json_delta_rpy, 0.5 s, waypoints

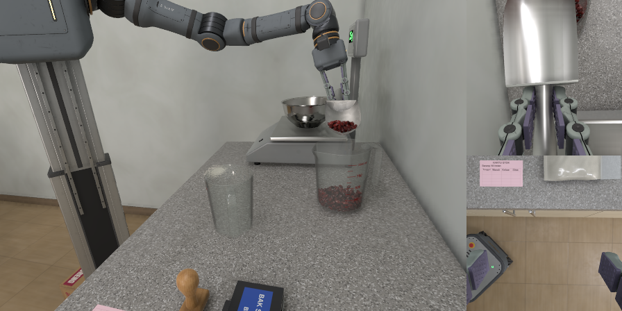R 634 -226 285, 23 27 -94, 70 -71 -4, 106. L 511 654 222, 38 -7 -92, -75 -61 -27, 16. Camera 995 91 346, -84 42 -34, 47 88 -9

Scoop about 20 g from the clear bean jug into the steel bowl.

{"right": {"position": {"x": -0.2, "y": -0.2, "z": 0.2}, "rotation": {"roll": 0.1, "pitch": -0.1, "yaw": 0.0}}, "left": {"position": {"x": -31.6, "y": 14.2, "z": 16.6}, "rotation": {"roll": 0.4, "pitch": 2.9, "yaw": -2.2}, "grip": 0.01}}
